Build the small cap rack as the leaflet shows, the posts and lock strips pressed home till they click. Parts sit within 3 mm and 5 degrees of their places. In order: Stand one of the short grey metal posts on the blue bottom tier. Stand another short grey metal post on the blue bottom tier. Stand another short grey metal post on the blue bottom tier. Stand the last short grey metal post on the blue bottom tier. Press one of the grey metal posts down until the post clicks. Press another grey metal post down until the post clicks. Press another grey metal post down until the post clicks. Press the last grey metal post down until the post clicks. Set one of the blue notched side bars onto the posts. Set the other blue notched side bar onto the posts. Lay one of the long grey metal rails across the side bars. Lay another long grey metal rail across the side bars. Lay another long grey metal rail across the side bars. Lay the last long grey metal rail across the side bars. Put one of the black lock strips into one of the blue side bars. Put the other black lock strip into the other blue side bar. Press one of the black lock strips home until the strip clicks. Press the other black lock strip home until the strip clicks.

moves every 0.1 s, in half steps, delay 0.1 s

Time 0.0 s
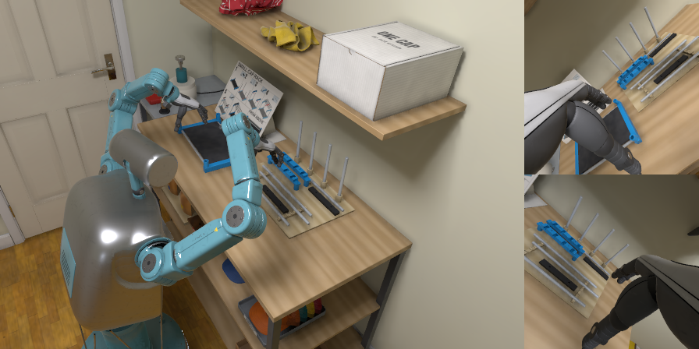C538 R508704519500600500586500552096t515488623i521606624m504606625e496689442 L441705582500600500414500448096t515512623i521394624m504394625e372697607

hold
R507506489 L501502510501496497500
R517516474501502497500 L502504527503490495500
R533522451503504495500 L505518549504486494500
R543522431503504495500 L507538567506486494500
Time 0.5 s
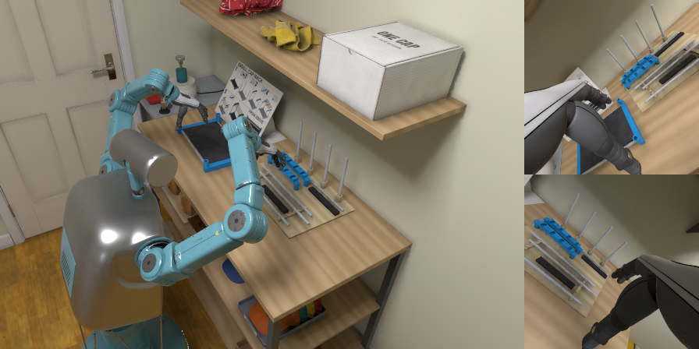C538 R512707514502600501586498551096t515488623i521606624m504606625e498692436 L442706588503600502418503443096t515512623i521394624m504394625e370699608

R549516417503506497500 L511554578506488492500
R549508412501506497500e506532420 L512558580506488492500
R549502410501504497500e496526423 L510560581504488494500
R546500409501504497500 L510560581505490496500
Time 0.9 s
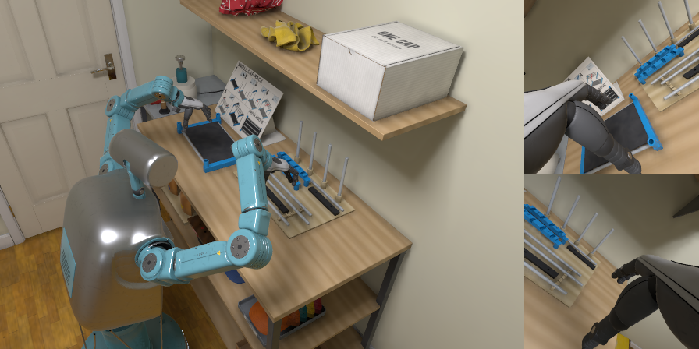C538 R522709496504600503588495548096t515488623i521606624m504606625e500699419 L444718605507600506424509436096t515512623i521394624m504394625e365710612

R541498407501504497500 L512560580504490494500
R539494407499506498500 L512560580504490494500
R536492404499506498500 L512560580505490496500
R532490405499504498500 L512562582505492496500e480528502
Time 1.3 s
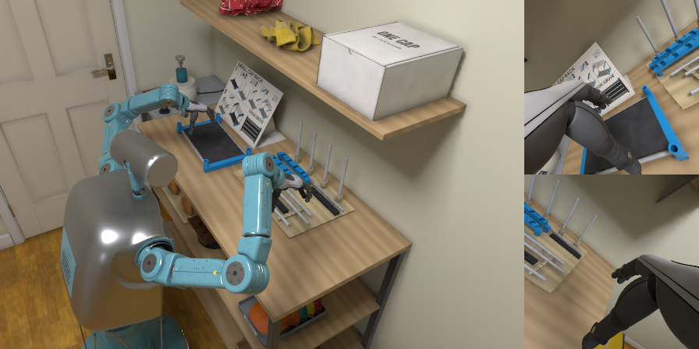C538 R531708476506600503589493544096t515488623i521606624m504606625e498705406 L447731622510599509429513431096t515512623i521394624m504394625e360719614

R529488402499504498500 L512560580504492494500
R525486401500504500500 L510558581504490494500
R521488403500504500500 L512560582505490496500
R516488402499504498500e476520457 L515558584505490496500
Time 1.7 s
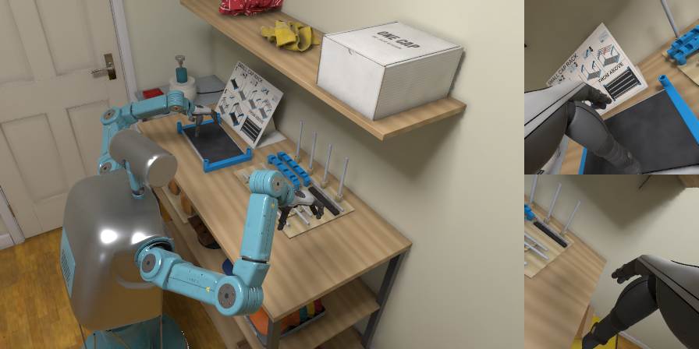C538 R536706456507600504590492542096t515488623i521606624m504606625e494711395 L449743640512598513434518427096t515512623i521394624m504394625e358724615

R512484401499504498500e475516462 L512556582505492496500
R509482400500504500500e479516469 L512552580505492496500
R506482401500504500500 L512546570505492496500
R502482403499504498500 L512536555505494496500
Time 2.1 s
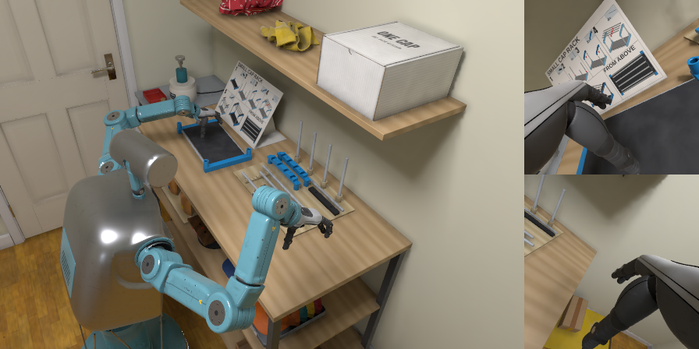C538 R538703437507600504591492540096t515488623i521606624m504606625e490714390 L452753655513598516438521424096t515512623i521394624m504394625e359727616

R500484416499506498500 L507522534503496497500
R498486435 L502508514
R500492460
R499496484498502501500
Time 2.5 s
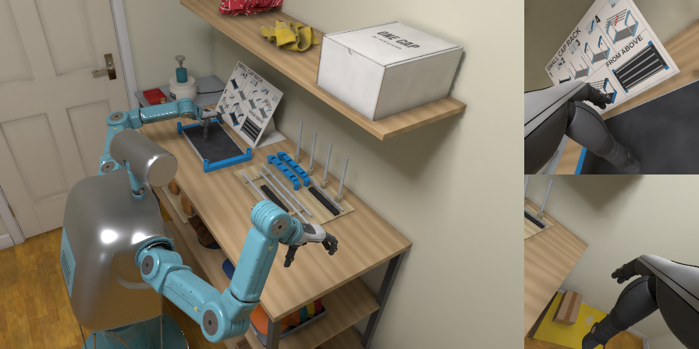C538 R538700420508600504592491537096t515488623i521606624m504606625e487716386 L453757661514597518440523423096t515512623i521394624m504394625e361728616

hold
hold
hold
hold
hold
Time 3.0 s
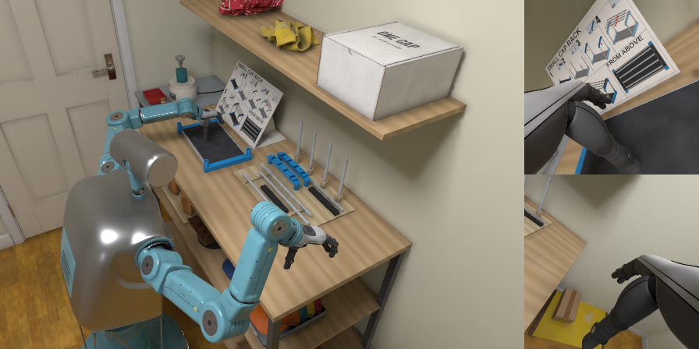C538 R538699420508600503593491536096t515488623i521606624m504606625e487716386 L453757661514597518440523423096t515512623i522395624m505394625e361728616

Li501500500m501500500
Li502500500m502500500
Li502500500
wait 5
R499492498e506498504 L500492500e500498500
R497480497e506488506 L497478499e501494497
R497468499e502474506 L497466499e501484497
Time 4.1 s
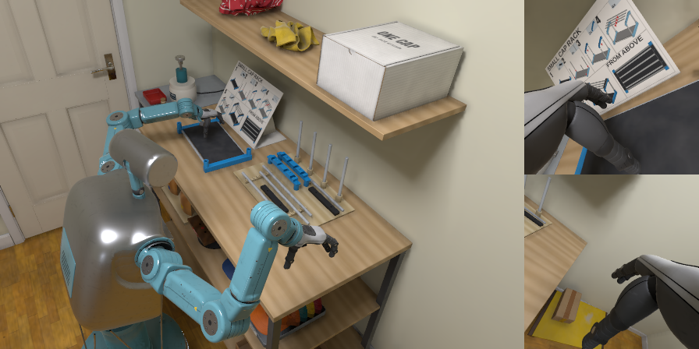C538 R538698420508600503593491536096t515488623i521606624m504606625e488715387 L453756661514597518440523423096t515512623i523394624m506394625e361727616

R497458499501500497500e499464504 L497458499e503478497
R497450499e501458510 L500450500e504476494
R497456499e500460506 L500456500e503474495
R500462500e497462503 L500462500502500499500e503472495
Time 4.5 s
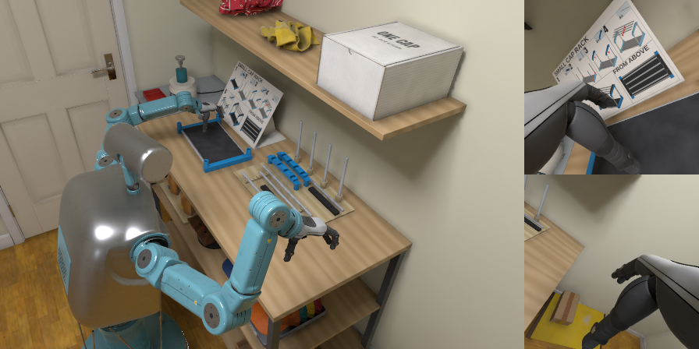C538 R537689419509599504593490536096t515488623i521606624m504606625e488706388 L452746661514597518440523423096t515512623i523394624m506394625e362722615

R500462500e497460503 L500462500e500472494
R500462500e497462503 L500460500e502468493
R500462500e497460503 L500460500e504466492
R500460500e497458503 L500458500e504466492
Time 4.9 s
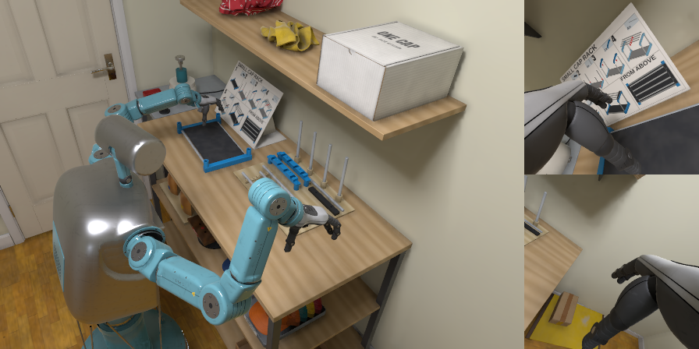C538 R537681419509600504593490536096t515488623i521606624m504606625e487698389 L452738660515597519440524424096t515512623i523394624m506394625e362715614

R500456500e495454504 L500458500e504466492
R500458500e495458504 L500460500e504466492
R500460500e497458505 L500460500e504468492
R503462501e497460503 L500462500e504468492
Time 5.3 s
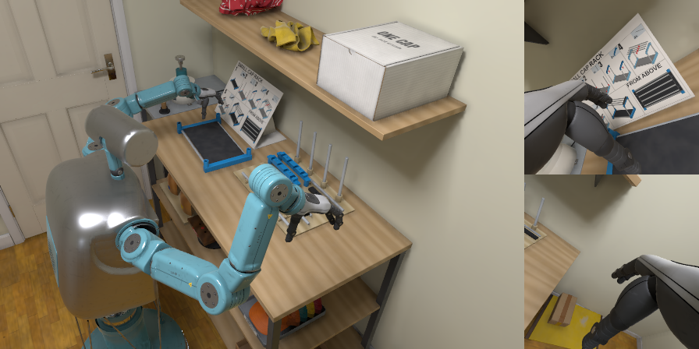C538 R537672419509600504593490536096t515488623i521606624m504606625e486689390 L452729660515597519440524424096t515512623i523394624m506394625e364708612

R503458501e497456505 L500458500e506466492
R500456500e496454506 L501456502e508464491
R500460500e495456504 L503460501e508466493
R503464501e497462505 L502466499e506472494
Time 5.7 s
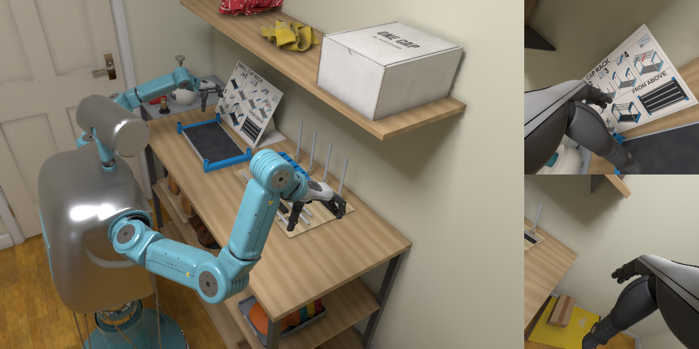C538 R537664419509600504593490536096t515488623i521606624m504606625e486682390 L452721661515597519440524424096t515512623i523394624m506394625e364703611

R503466501e497464505 L502466499e508474493
R501466502500500500500e497462505 L501466502498500501500e508472491
R501466502e497462505 L500466500e510476492
R503470501e497466503 L500472500e508482493
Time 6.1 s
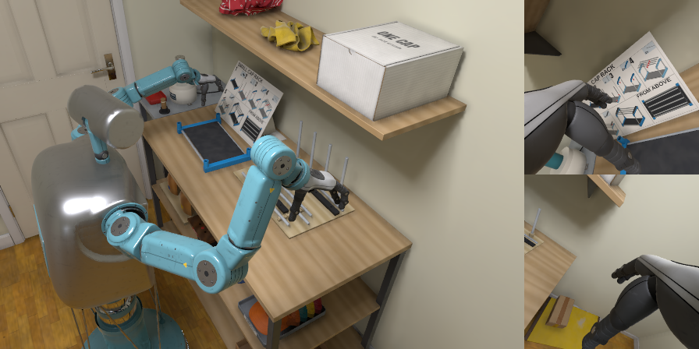C538 R537655420509600504593491536096t515488623i521606624m504606625e485672392 L453713661514597518440523423096t515512623i523394624m506394625e367695609

R503482501499500503500e497476497 L503484501e508490491
R503494501 Le506500494
R502498499500500500500 L500500500
hold
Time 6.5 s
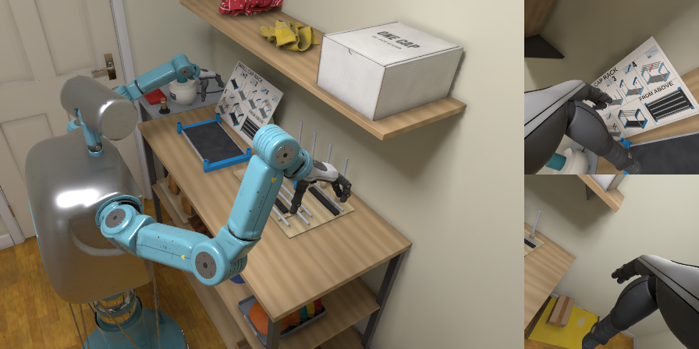C538 R537652420508600503593492536096t515488623i521606624m504606625e484669391 L453710661515597518440523423096t515512623i523394624m506394625e368694608

R501498502
hold
hold
B502500496
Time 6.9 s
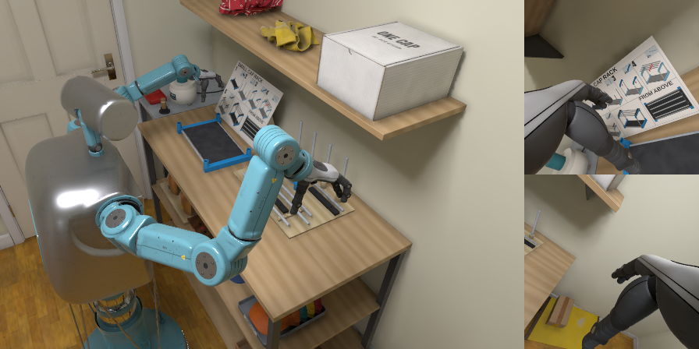C538 R538652420508600503593491536096t515488623i521606624m504606625e484669391 L453710661514597518440523423096t515512623i523394624m506394625e368695608

B508499484
B517497468
B525495453
B531493442
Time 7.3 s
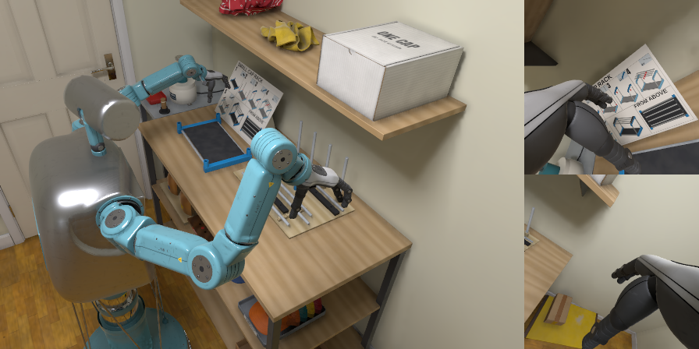C538 R538652411508600503595491530096t515488623i521606624m504606625e483669384 L469710657516597517435523428096t515512623i523394624m506394625e386695611

B534492436
B535492433
B533492435
B529493443
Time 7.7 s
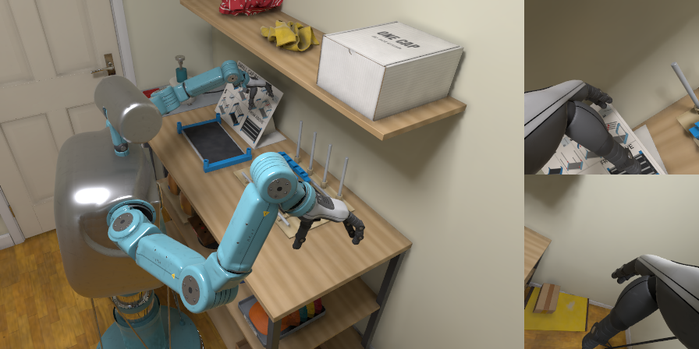C538 R538652385509600501599491511096t515488623i521606624m504606625e478669369 L519710639518597514422523442096t515512623i523394624m506394625e428695610

B524495454
B517497468
B508499485
hold
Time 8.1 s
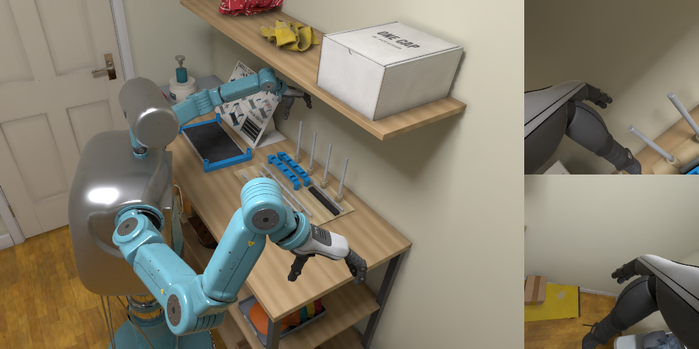C538 R535652368509600500600491498096t515488623i521606624m504606625e474669362 L549710623520597511415523452096t515512623i523394624m506394625e450695607

hold
hold
hold
hold
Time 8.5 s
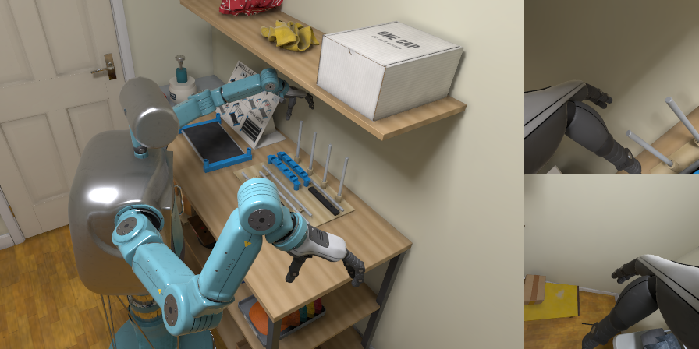C538 R534652368509600500600491498096t515488623i521606624m504606625e474669362 L548710624520597511415523452096t515512623i523394624m506394625e449695607

hold
L506510511500498500500t500499500i501503501m500501500
L513522519500494500500t500494501i501510501m500507500
L513530519t500489501i500515501m500512500
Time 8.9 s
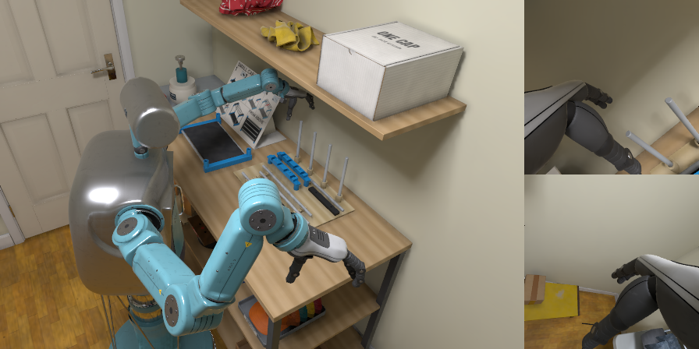C538 R534652368509600500600491498096t515488623i521606624m504606625e474669362 L548711624520597511416523452096t515512623i524395624m506394625e450695607

L506528513502496499500t500485501i500512500m500512500
L502518506t500487500i500511500m500512500
L501506502t500488500i500511500m500512500
Lt500487500i500511500m500512500
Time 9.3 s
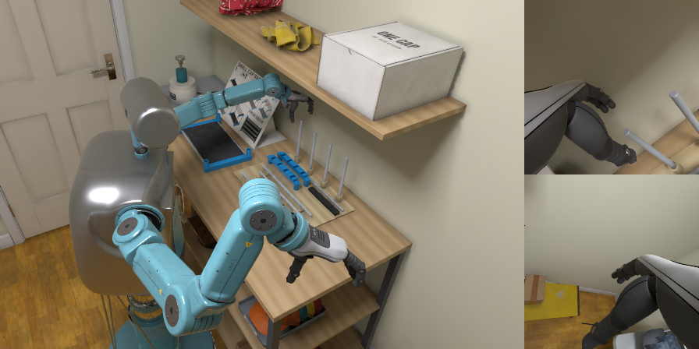C538 R534652368509600500600491498096t515488623i521606624m504606625e474669362 L550716627520597513417524449068t515495624i524413626m506410625e451697606

Lt500487500i500511500m500512500
Lt500489500i500512500m500512500
Lt500491500i500511500m500512500
Lt500492500i500506500m500505500
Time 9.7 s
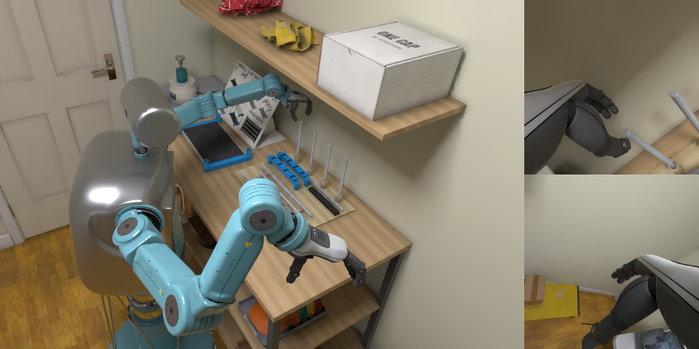C538 R535652368509600500600491498096t515488623i521606624m504606625e474669362 L550716627520597513417524449042t515482624i524426626m506423625e451697606

Lt500497500i500503500m500505500
Lt500497500
Lt500493499i499505499m500505499
Lt500498500i500501500m500502500
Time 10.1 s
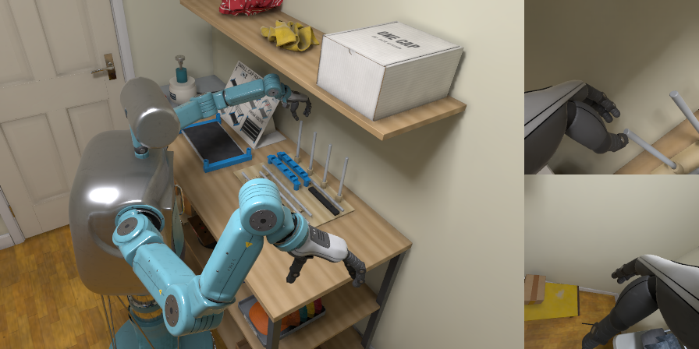C538 R535652368509600500600491498096t515488623i521606624m504606625e474669362 L550716627520597513417524449029t515476625i524432626m506431625e451697606

Li500499500
hold
hold
L500508500
L500518500
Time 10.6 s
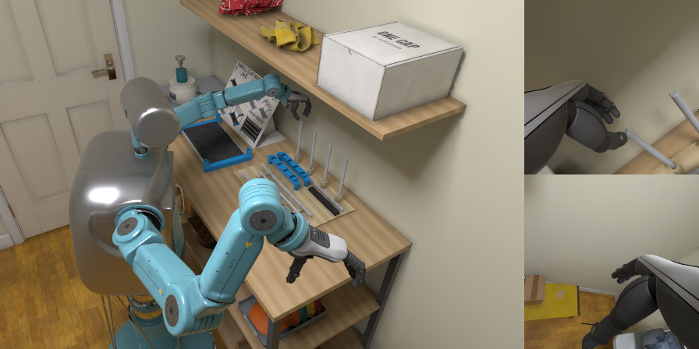C538 R535652368509600500600491498096t515488623i521606624m504606625e474669362 L550716627520597513417524449026t515474624i524433625m506433625e451697606

L500534500
L500544500
L498548501
L498542501
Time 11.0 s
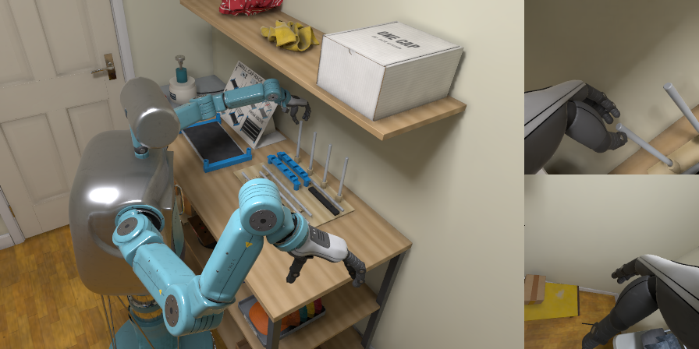C538 R535652368509600500600491498096t515488623i521606624m504606625e474669362 L550724627520597513417524449026t515474624i524432626m506433625e449700607

L500530500
L500520500
hold
hold
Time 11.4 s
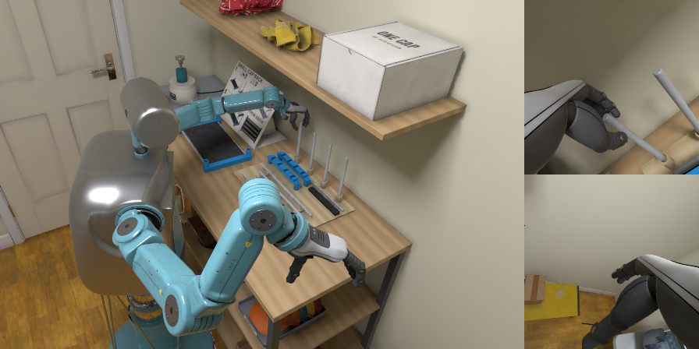C538 R535652368509600500600491498096t515488623i521606624m504606625e474669362 L550729627520597513417524449026t515474624i524432626m506433625e448702607

hold
L500500500t500495500i500505500m500505500
hold
Lt500495500i500506500m501505500
Lt500496500i500506500m501505500
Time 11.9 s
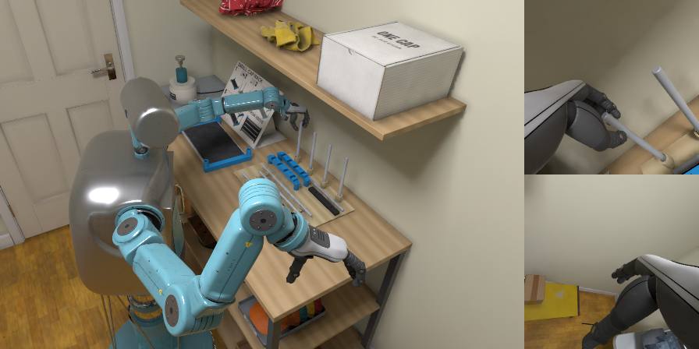C538 R535652368509600500600491498096t515488623i521606624m504606625e474669362 L550730627520597513417524449019t515470624i524436626m506436625e448702607

Lt500496500i500506500m500505500
Lt500496500i500506500m500506500
Lt500495500i500506500m500506500
Lt499500500i500502500m500506500
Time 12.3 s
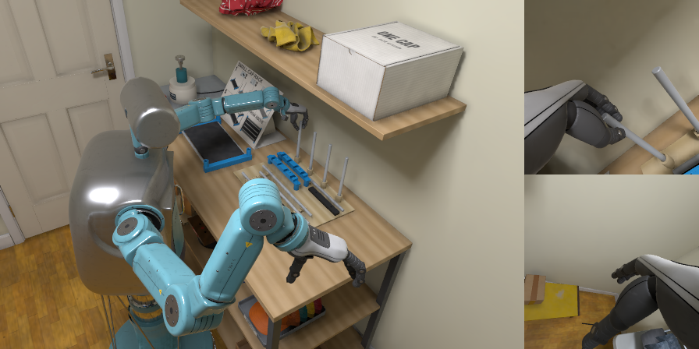C538 R535652368509600500600491498096t515488623i521606624m504606625e474669362 L550730627520597513417524449008t515466625i524443626m507443626e448702607

Lt500496499i499503499m500502499
Lt501488496i499506497m499504497
Lt502481494i498508497m499506496
Lt502483494
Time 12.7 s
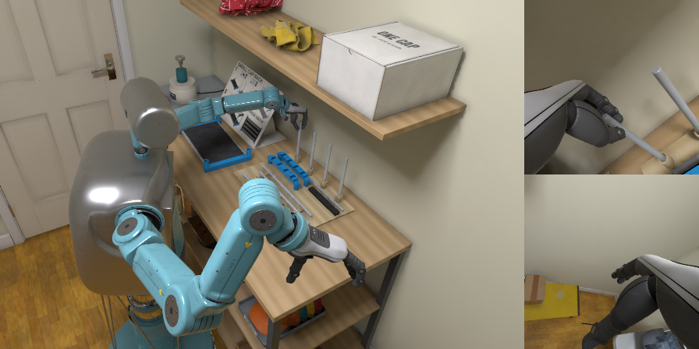C538 R535652368509600500600491498096t515488623i521606624m504606625e474669362 L550730627520597513417524449005t515466625i524445626m507445626e448702607

L500494500t502483494i498509497m500507496
L500486500m500508496
L500472500i498510496
L500460500
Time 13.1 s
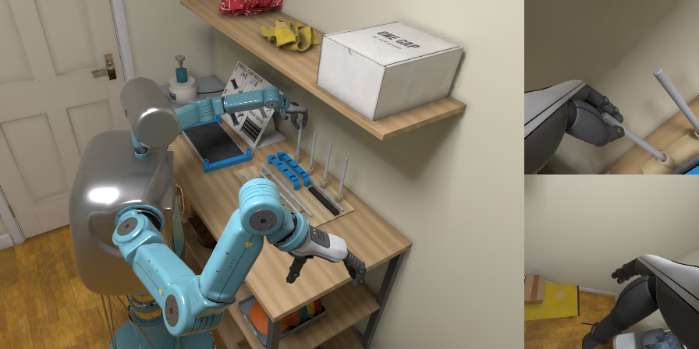C538 R535652368509600500600491498096t515488623i521606624m504606625e474669362 L550728627520597513417524449003t515463624i525445626m507446625e449701607

L500458500t502484494i497511496m499506497
L500468500i496514494m500501500
L500478500i495516494m500499501
hold
